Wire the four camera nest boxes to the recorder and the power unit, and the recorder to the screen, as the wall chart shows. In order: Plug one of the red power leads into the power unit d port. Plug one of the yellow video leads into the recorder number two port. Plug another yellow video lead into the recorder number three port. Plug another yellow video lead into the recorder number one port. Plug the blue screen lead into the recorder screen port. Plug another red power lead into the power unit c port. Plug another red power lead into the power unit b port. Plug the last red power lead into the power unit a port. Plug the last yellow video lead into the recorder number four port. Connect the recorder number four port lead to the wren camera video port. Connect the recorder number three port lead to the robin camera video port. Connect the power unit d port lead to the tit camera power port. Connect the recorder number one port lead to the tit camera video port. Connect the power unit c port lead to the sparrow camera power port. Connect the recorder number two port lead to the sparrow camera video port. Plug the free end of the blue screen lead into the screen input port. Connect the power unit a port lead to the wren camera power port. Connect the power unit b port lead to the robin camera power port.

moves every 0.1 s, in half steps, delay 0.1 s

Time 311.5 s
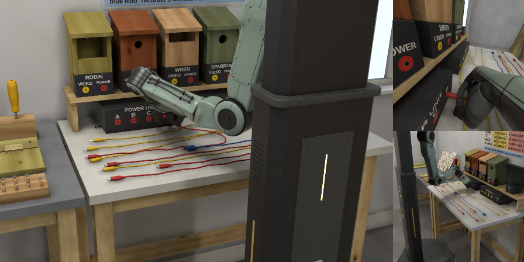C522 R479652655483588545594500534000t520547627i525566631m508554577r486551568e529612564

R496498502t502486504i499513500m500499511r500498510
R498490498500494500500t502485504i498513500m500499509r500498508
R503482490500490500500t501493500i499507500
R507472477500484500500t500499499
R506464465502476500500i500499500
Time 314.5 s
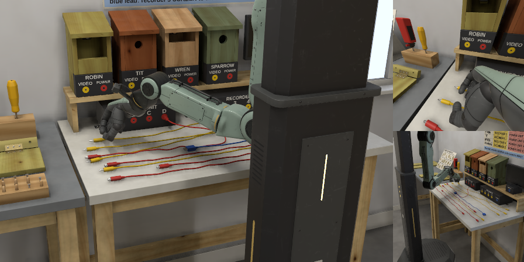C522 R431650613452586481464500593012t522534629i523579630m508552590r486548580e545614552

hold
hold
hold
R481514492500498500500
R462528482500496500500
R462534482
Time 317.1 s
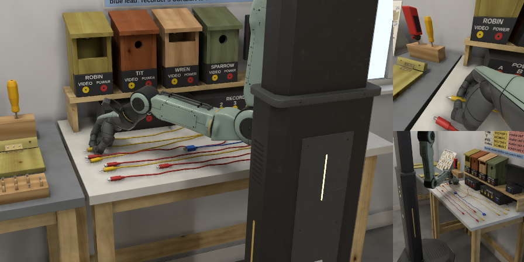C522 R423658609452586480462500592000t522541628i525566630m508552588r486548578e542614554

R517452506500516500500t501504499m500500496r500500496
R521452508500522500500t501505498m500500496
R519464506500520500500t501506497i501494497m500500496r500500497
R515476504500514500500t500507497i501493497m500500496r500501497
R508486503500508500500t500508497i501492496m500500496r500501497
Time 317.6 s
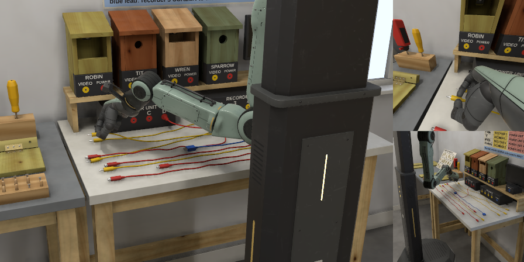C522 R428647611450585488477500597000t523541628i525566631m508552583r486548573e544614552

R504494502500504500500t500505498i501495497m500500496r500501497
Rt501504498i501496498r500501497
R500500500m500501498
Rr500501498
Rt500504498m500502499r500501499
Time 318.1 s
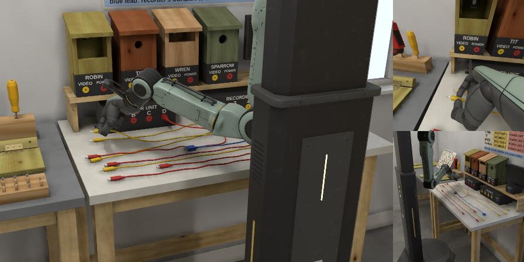C522 R429645612449585490481500598000t523541629i525566631m508552577r486550568e544614552

hold
hold
R512484499500506496500
R525470493497514492500
R549468474495522491500t500505498
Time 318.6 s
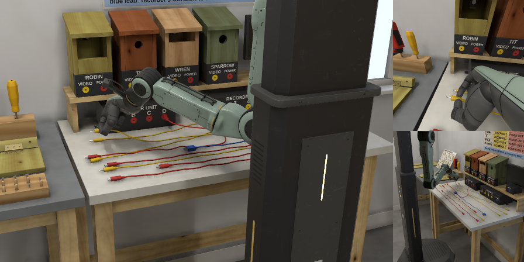C522 R431643612450586491484501599000t522541629i525566631m508554576r486551568e544614552

R572472460495530489500t501506498i501495497
R585478454497532490500t501507497i501494496
R586484456497532494500t501508497i501493496m500500499
R583486468500534496500t501509496i502492495
R577482483500534496500i502491495
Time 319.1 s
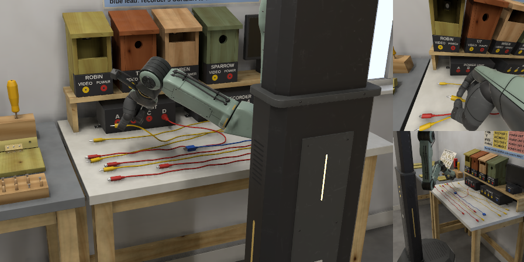C522 R449637602455589501510504599000t522541629i525566631m508554576r486551568e554614549

R568478496500534498500
R565476507500536500500r500501500
R560476515502536500500
R557474520502536500500
R555474524502536498500
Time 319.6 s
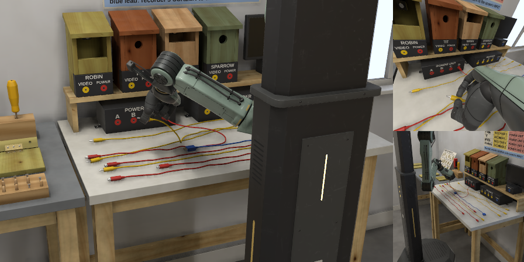C522 R470630603458589518545503589000t523541629i526566631m508554575r486552568e561613548

R556474530504536498500
R558476536504536498500
R559478542504536500500
R564484551504536498500
R567490561502536496500
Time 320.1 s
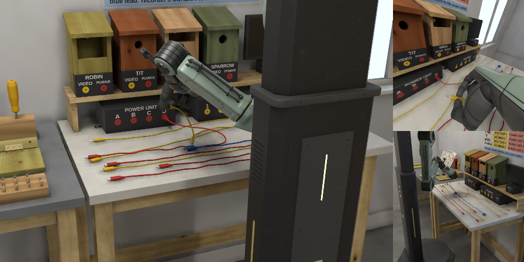C522 R486623613467588533572501570000t523541629i526566631m508554575r486552568e559613547

R568498569502534496500
R569506573502530496500
R567512575500524496500
R565516577500522496500
R561522580499518494500
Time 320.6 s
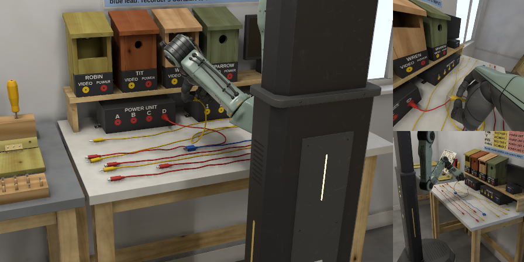C522 R504624630478589539587500550000t523541629i526566631m508554575r486552568e555614545

R559528580497516494500
R557530580498514496500
R555534578498512496500
R553538579500512498500
R549544577502512500500
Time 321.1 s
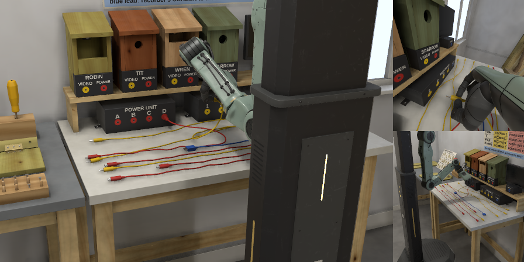C522 R520632652486591538593499537000t523541629i526566631m508554575r486552568e547614550

R545552575504510500500
R536558570506508501500
R522556550508506503500
R510548531508504503500
R502532516508502503500
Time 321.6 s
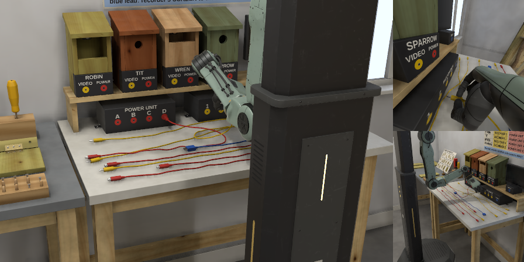C522 R531648672488590542596500529000t523541629i526566631m508554575r486552568e543614557

R499518506
Rt501508496i501493495
Rt500505498i500495497
Rt500504498i500496498
hold
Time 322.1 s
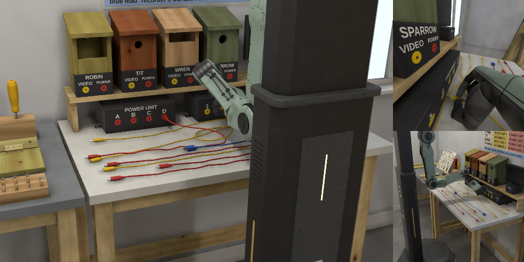C522 R531651673487588545596500528000t522541629i525566631m508554575r486552568e544614557

hold
hold
hold
R499500506
R497500510
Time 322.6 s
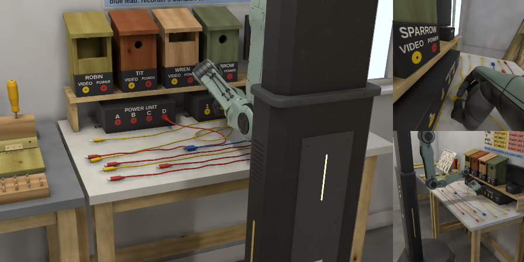C522 R531651673487588545596500528000t522541629i525566631m508554575r486552568e544614557

R497500508
R499500506
R498500504
R496500504
R497500506
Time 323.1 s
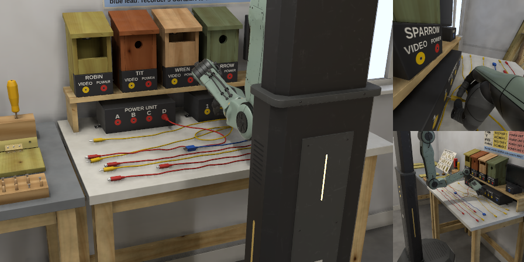C522 R530652675487588545596500528000t522541629i525566631m508554575r486552568e543614559

R499500506
hold
hold
hold
R498498502t501507497i501494496m500500501r500499501
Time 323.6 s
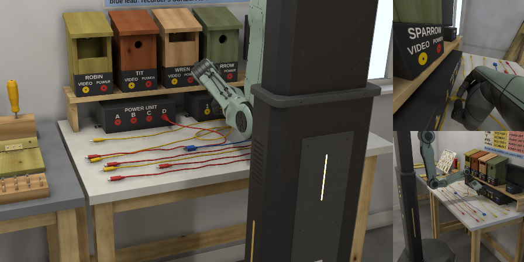C522 R530651676487588545596500529000t522541629i525566631m508554575r486552568e542614560

R496498504t502509496i502492495
R495500509t502510495i502491494
R494500515t502512494i502489493r500500499
R492500517t503514493i502487492
R494500515t503516493i503485491
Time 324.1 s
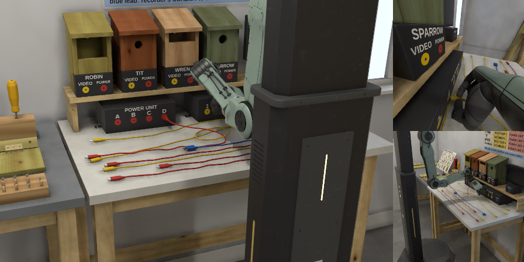C522 R529651678487589545596500528000t521541628i525566631m508554576r486551568e542614562

Rt504518491i504483489m500500499
R499498508t504514494i502486492
R500500500t502505498i501495497m499500500
R503500494t501500500i501500500m500500501
R505500489t501499500i501501500
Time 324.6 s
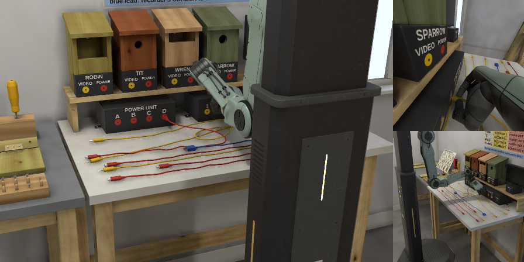C522 R529651678487588545596500529000t520542628i525566631m508554576r486551567e542614562

R504502485t500499500i500501500
R504506481t500498500i500502500
R504508479t501504499i499497498m499498513r500497512
Rt502509497i501492496m500498510r500498509
Rt503513495i502488494m500500503r500500503
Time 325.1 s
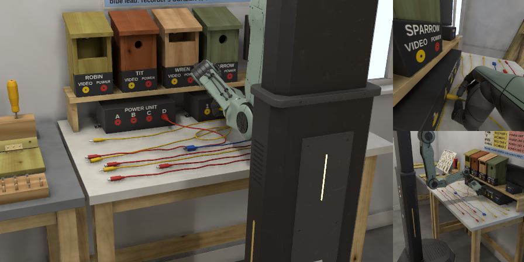C522 R530652674487588545596500528000t521542628i525566630m508552584r486549574e543614557

Rm500500496r500500497
Rt502510496i502489494r500500497
R496498504t502512494i502486492m500500496r500501497
R495498509t502514493i501484490r500501497
R493498513t503516492i502482488m500500496r500501497
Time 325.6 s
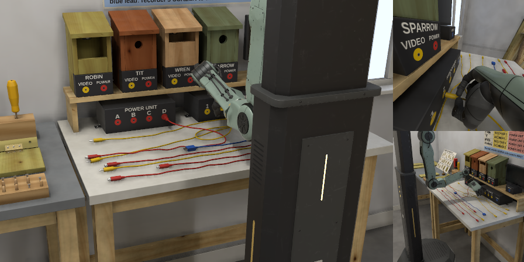C522 R530652674487589545596500528000t521546627i526565631m508552580r486550572e543614558

R492498517t504518490i504481487m500501497r500501497
R488496519
R486496522m500501498r500501498
R488496519
R492496515502498502500
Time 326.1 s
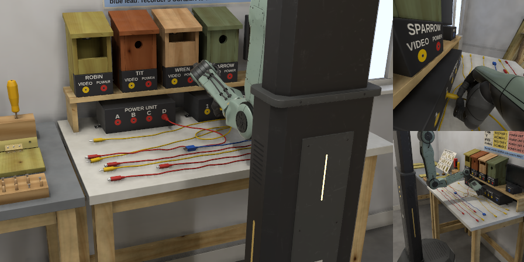C522 R529653676488589544596500528000t519547626i525565631m508553576r486551568e542614560

R493498511
R495498507
R496498504
hold
hold
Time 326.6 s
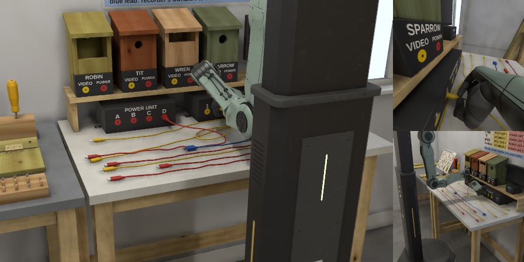C522 R529653676487588545596500528000t520547627i525565631m508553576r486552567e543614559

R496498504t505515492i504483489m500500501r500500501
R496498502t504504498i502495495m500499506r500498505
Rt503492502i499509499m500499507r500497509
R498496500500500500500t502487504i498514500m500499511r500500508
R502488496500502500500t502485505i497514501m500500508r500499507
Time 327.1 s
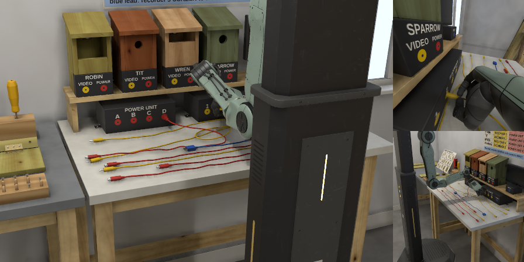C522 R529652675487588545596500528000t521544627i525569629m508552582r486549574e543614559

R507480489500508500500t501492501i499507501m500500506
R522464479500514500500t500498499i500501500
R537452476500518500500t500501498
R559448489502524500500
R578452509500526500500
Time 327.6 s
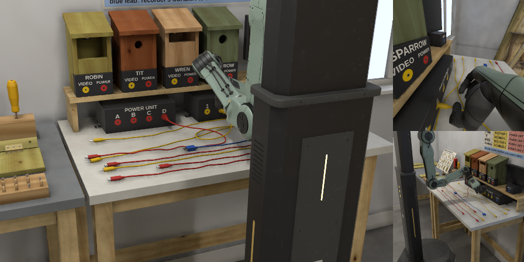C522 R538642671493588548599500514013t522533629i523579631m508552590r486548579e543614558

R588464526500528500500t500501500
R593474538502528498500
R595482542502530498500
R597488539500534500500
R597494535502536498500
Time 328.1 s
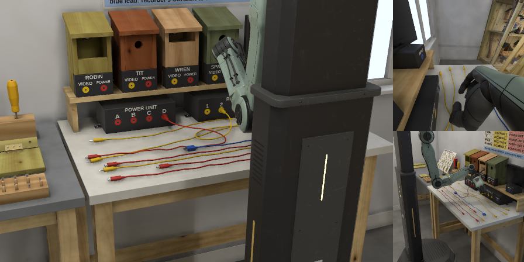C522 R561635679504587549599501490012t522534629i523579631m508552590r486548579e542613568

R597500535502538498500
R599502535502536498500
R600504533502534498500
R600508531502530498500
R598514529502528498500
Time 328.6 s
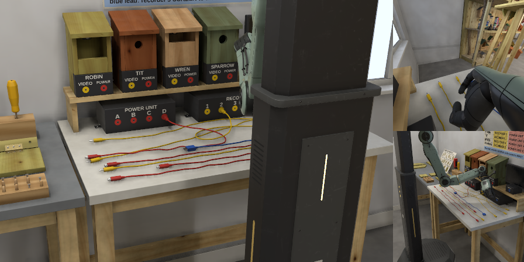C522 R589635688521587546591501458012t522534629i523579631m508552590r486548579e546608586

R588530530500528498500
R576544530500526498500
R555550526502522498500
R534550520502518500500
R517536512502512500500
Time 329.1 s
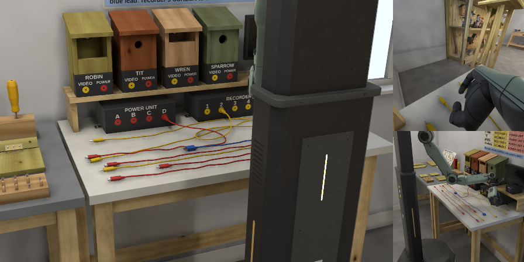C522 R610646696532586540578500438012t522534629i523579631m508552590r486548579e553600602

R507520505500506500500
R502508502
hold
R500500500
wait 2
R509506511
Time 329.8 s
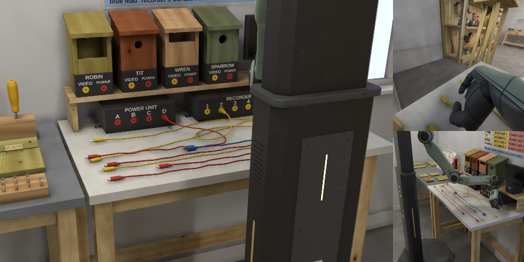C522 R611650697533586539576500435012t522534629i523579631m508552590r486548579e554597607

R519514524
R526522531500502500500
R526528535
R519526526
R510522513
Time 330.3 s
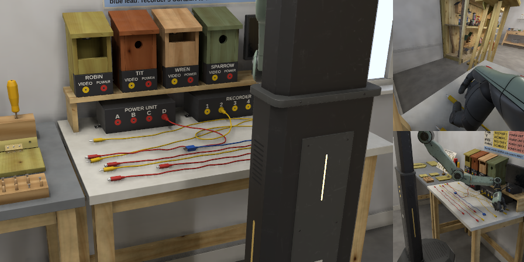C522 R617655703534586538575500434012t522534629i523579631m508552590r486548579e557590616

R504518504502500500500
R502516500t500501500i500498500
R500510500t500504500i501495500
R500504500
R500504500t500504500i501495500
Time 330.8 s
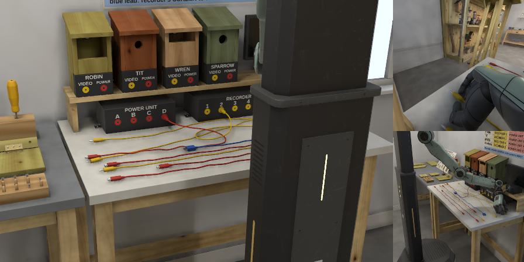C522 R618660705534586539575500434009t523536629i524576631m508552590r486548579e558587620

Ri500495500
Ri500495500
Rt499502500i500495500
Rt499502500i500495500
Rt499499500i500499500
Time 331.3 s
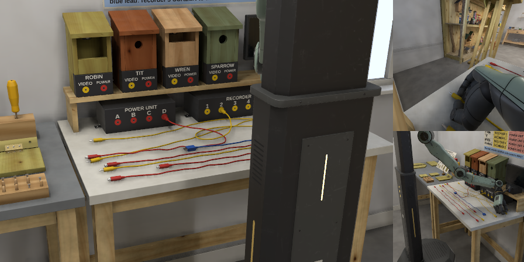C522 R618660705534586539575500434002t523539629i524569631m508552590r486548579e558587620

Rt500502499i501498498m500500499r500500499
Rt500506497i501495496m500500496r500500497
Rt501509496i502492495r500500496
Ri501493497m500500496
Rt501506498m500500496r500500497
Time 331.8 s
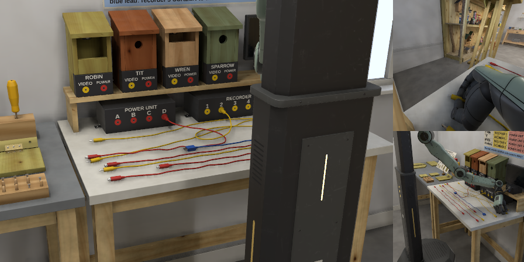C522 R618660705534586539575500434000t523541627i525567629m508552586r486548576e558587620

R500500500t501505499i501494498m500500496r500500497
R500494498t501506498m500500496r500501497
R498486498500498500500m500500496r500501497
R496472496500494500500t500503499i500497498m500500496r500501497
R493462493500490500500m500500496r500501497
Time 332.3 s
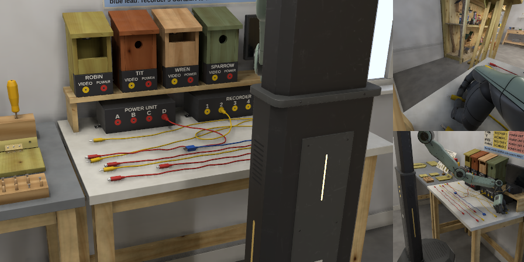C522 R618658705533586539576500435000t523541628i525566630m508552580r486549571e558590617

R490460487500486500500t501503499m500501497r500501497
R488458485500482500500t501504499i501496498r500501498
R488464485500480498500t501505498i501495497m500502499r500501498
R490472487502484498500t501506498i501494497r500501499
R493482491502488500500t501507497i501493496
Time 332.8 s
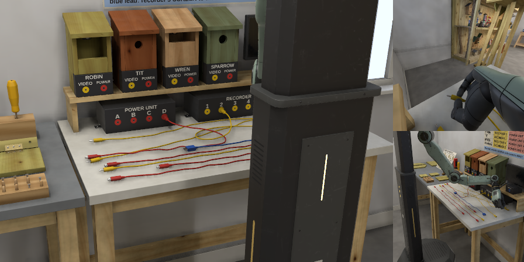C522 R615647701527586544585500447000t522541628i525566630m508554576r486551567e555599604

R497490494500494500500t501506498i501494497
Rt501505498i501495497
Rt501502499i500497499
R498500500
R498498500500498500500
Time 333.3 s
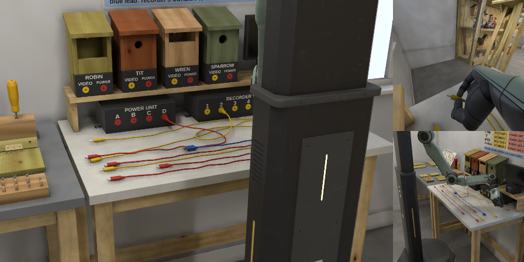C522 R614645700525586545587500451000t523541628i525567630m508554576r486551567e555600602

Rt501504499i501496498
hold
hold
R496480496
R485458494500496500500
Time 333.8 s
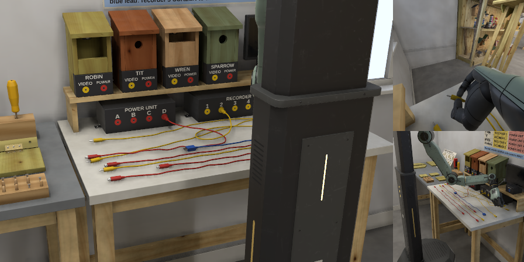C522 R614645700525586545587500451000t523541628i525566631m508554576r486551567e555601601

R462450484500486502500
R439454473501476506500t501506498i501494497
R424468464501470506500t501507498i501493497
R415482463501468506500t501508497i501492496
R411490462499468508500i501491495
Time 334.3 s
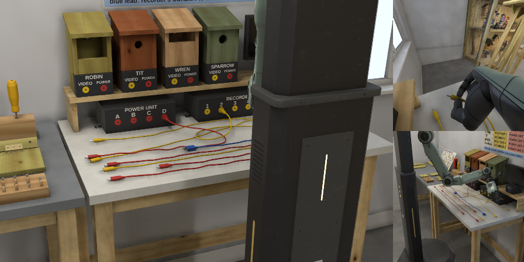C522 R601634695515586549594503466000t523542628i525566631m508554576r486551567e551606591

R411494462499466508500t502509496
R411500460499466508500i502491495
R411504460499466508500
R411508460499466508500
R411514460497466508500
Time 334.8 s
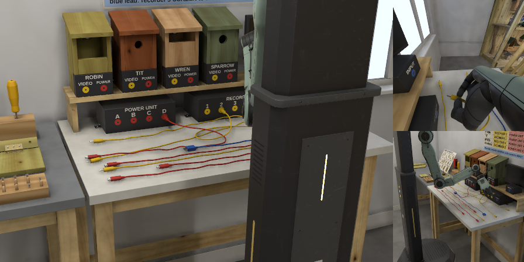C522 R573632683491587549599510500000t523542629i525566631m508554576r486551567e546613569

R413524462497466506500
R418532465497468506500
R423548479497472506500
R431562496497476506500
R451562512498484504500
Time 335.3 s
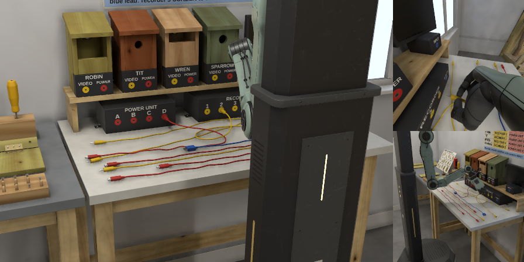C522 R549642675474587541595515528000t523542629i525566631m508554576r486551567e545614557

R472552519498492502500
R486534518
R493518511
Rt502508496i501492495
Rt501505498i500494497
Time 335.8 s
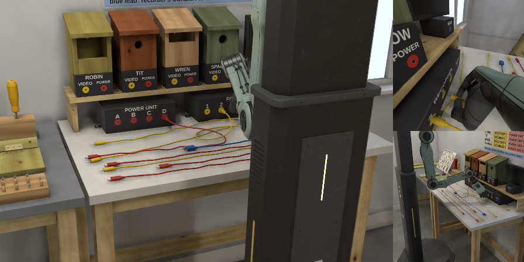C522 R543652679470587539593517533000t523542629i525566631m508554576r486551567e545614559

Rt501504499i500496498
Ri501496498
Rt501504498
hold
hold
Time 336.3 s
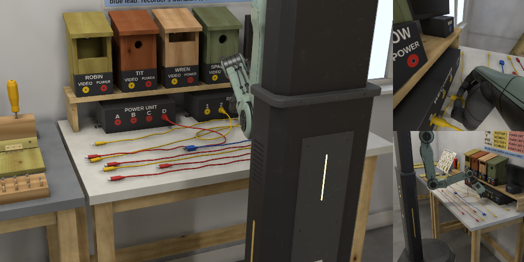C522 R543652679470587539593517533000t523542629i525566631m508554576r486551567e545614559

R500500504502498502500
R499498506504496502500
R499498506
R498500504
R499500506
